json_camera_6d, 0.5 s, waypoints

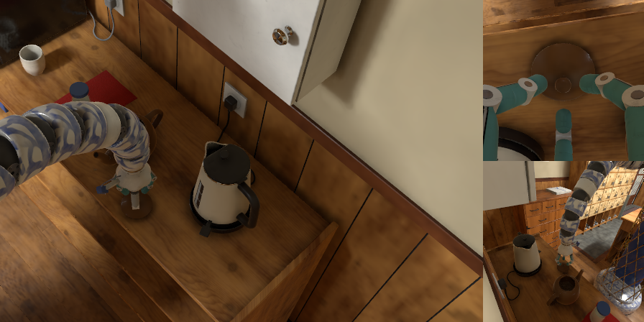R -281 90 1570, -11 54 84, -14 -84 52, 38, tips 0 -27 147, 24 13 147, -24 14 147. Camera 1459, 10 -53 -84
{"arm": {"position": [-0.281, 0.090, 1.570], "rotation": [-0.985, 0.058, -0.165, -0.137, -0.842, 0.522], "gripper": 0.038, "thumb": [0.000, -0.027, 0.147], "index": [0.024, 0.013, 0.147], "middle": [-0.024, 0.014, 0.147]}}

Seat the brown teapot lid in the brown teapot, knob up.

{"arm": {"position": [-0.283, 0.104, 1.591], "rotation": [-0.985, 0.059, -0.162, -0.136, -0.841, 0.523], "gripper": 0.038, "thumb": [0.000, -0.027, 0.147], "index": [0.024, 0.013, 0.147], "middle": [-0.023, 0.014, 0.147]}}
